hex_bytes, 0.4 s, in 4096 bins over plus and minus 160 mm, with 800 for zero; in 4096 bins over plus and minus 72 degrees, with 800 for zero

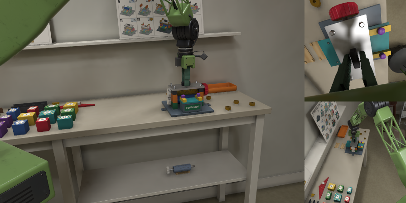R 137 278 1032, 0 100 0, 18 0 -98, 21. Base. Camera 382, -2 32 95, 100 5 0

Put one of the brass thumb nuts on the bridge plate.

92E7566478028028109C5800800800
